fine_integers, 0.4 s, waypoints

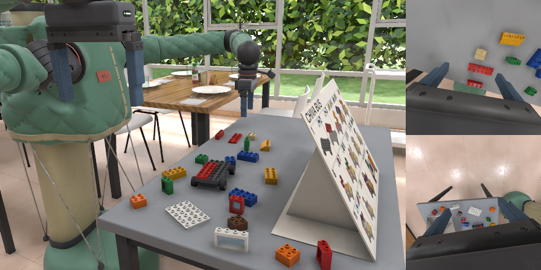R 597 -699 1065, 0 0 -100, -100 3 0, 107. L 675 86 850, 0 0 -100, -3 -100 0, 107. Base. Camera 874 -1083 1154, -29 90 -32, 95 30 -2
59746,-69889,106488,21879,-22509,-33,10741,67469,8555,84971,31388,-515,29,10700,0,0,0

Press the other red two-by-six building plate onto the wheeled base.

59818,-69868,106494,21874,-22502,-27,10741,63552,4839,78292,31421,-786,13,10700,2,3,-1
